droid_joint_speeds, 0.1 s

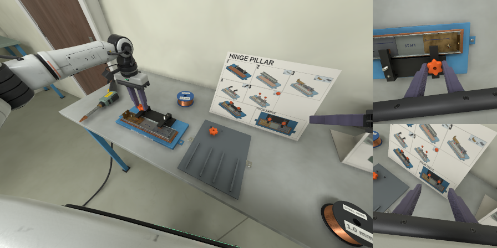R joints 12 72 10 128 -107 77 21, 485 -346 1064, 69 17 -71, 25 -97 1, 68. L joints 92 44 -91 71 -89 90 -165, 564 325 937, 0 0 -100, 20 98 0, 37. Torso joints 363. Base. Head 12 48. Camera 147 16 1330, 66 13 -74, 20 -98 0

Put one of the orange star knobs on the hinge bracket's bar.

[0.00, 0.00, 0.00, 0.00, 0.00, 0.00, 0.00, 0.47, 0.00, -0.01, 0.00, -0.02, 0.00, 0.01, -0.03, 0.60, 0.000, 0.000, 0.000, 0.00, 0.00, 0.00]
